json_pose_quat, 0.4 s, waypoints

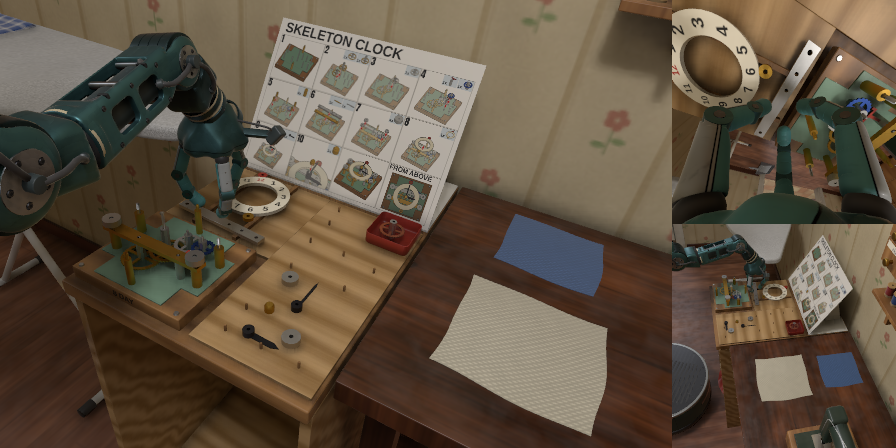R 478 243 823, 0 0 -100, -95 -31 0, 35, tips 0 -26 153, 22 13 153, -22 13 153. Base. Camera 169 -356 1263, 56 59 -58, 76 -64 9
{"arm": {"position": [0.478, 0.243, 0.823], "rotation": [0.000, 0.809, -0.587, 0.003], "gripper": 0.035, "thumb": [0.000, -0.026, 0.153], "index": [0.022, 0.013, 0.153], "middle": [-0.022, 0.013, 0.153]}, "base": [0.000, 0.000, 0.000]}

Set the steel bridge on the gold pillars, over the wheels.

{"arm": {"position": [0.479, 0.243, 0.784], "rotation": [-0.001, 0.809, -0.588, 0.003], "middle": [-0.023, 0.013, 0.153]}}
